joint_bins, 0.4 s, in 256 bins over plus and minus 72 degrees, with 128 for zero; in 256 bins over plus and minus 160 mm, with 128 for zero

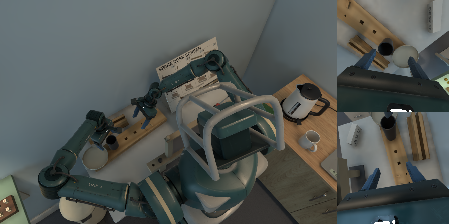R joints 102 10 -127 85 -47 31 136, 472 68 161, -1 53 -85, 100 2 0, 72. L joints 105 49 -120 102 -84 70 81, 462 250 180, 0 0 -100, -52 85 0, 90. Torso joints 488. Base. Camera -87 269 1220, 42 -29 -86, -56 -83 0

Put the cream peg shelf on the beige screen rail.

128 128 128 128 128 128 128 168 128 128 128 128 128 128 128 208 128 130 175 128
